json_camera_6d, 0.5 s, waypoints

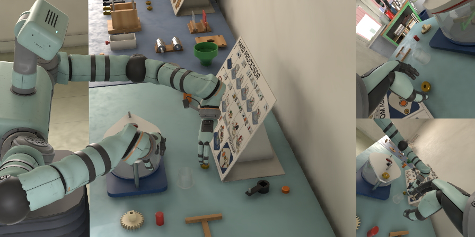R -58 103 1448, 14 67 72, 36 -72 60, 39, tips 13 13 104, 20 65 106, 5 65 106. L 80 112 1724, 4 84 55, 11 -55 83, 45, tips 12 -11 105, 20 -68 106, 5 -68 106. Base. Camera 1082, -4 -84 -55
{"right": {"position": [-0.058, 0.103, 1.448], "rotation": [-0.922, -0.179, 0.344, 0.362, -0.716, 0.597], "gripper": 0.039, "thumb": [0.013, 0.013, 0.104], "index": [0.020, 0.065, 0.106], "middle": [0.005, 0.065, 0.106]}, "left": {"position": [0.080, 0.112, 1.724], "rotation": [-0.993, -0.030, 0.117, 0.114, -0.548, 0.829], "gripper": 0.045, "thumb": [0.012, -0.011, 0.105], "index": [0.020, -0.068, 0.106], "middle": [0.005, -0.068, 0.106]}, "base": [0.000, 0.000, 0.000]}

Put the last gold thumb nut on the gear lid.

{"right": {"position": [-0.059, 0.102, 1.448], "rotation": [-0.922, -0.179, 0.344, 0.362, -0.716, 0.597], "gripper": 0.040, "thumb": [0.013, 0.013, 0.104], "index": [0.020, 0.065, 0.106], "middle": [0.005, 0.065, 0.106]}, "left": {"position": [0.082, 0.136, 1.739], "rotation": [-0.994, -0.031, 0.107, 0.106, -0.554, 0.826], "gripper": 0.045, "thumb": [0.012, -0.011, 0.105], "index": [0.020, -0.068, 0.106], "middle": [0.005, -0.068, 0.106]}, "base": [0.000, 0.000, 0.000]}
